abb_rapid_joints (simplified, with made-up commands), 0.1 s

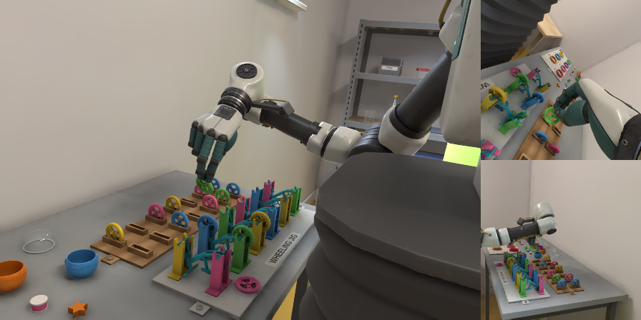R joints 21 28 85 -102 101 84, 428 -185 146, 17 23 -96, -22 96 20, 0, tips 15 44 122, 23 52 124, 6 54 125, -10 43 56, -22 41 51. Torso joints 370. Base. Camera 93 383 359, 41 -87 -26, -89 -45 10
MoveAbsJ [21.3,28.1,84.9,-101.8,101.4,84.2], v10, fine, tool0;
g_MoveTo 0.0;
Set_thumb [15.3,43.6,122.4];
Set_index [22.9,51.6,124.3];
Set_middle [5.9,53.9,125.3];
Set_ring [-10.0,42.7,55.8];
Set_little [-21.6,41.4,50.9];
Set_torso [369.6];
Set_base [0.0,0.0,0.0];

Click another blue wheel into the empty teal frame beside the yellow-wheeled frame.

MoveAbsJ [22.4,25.2,79.5,-100.6,100.3,73.2], v300, fine, tool0;
Set_thumb [16.8,56.3,116.8];
Set_index [21.6,46.1,122.1];
Set_middle [5.2,45.2,120.4];
Set_ring [-10.0,42.5,55.8];
Set_little [-20.9,40.6,51.5];
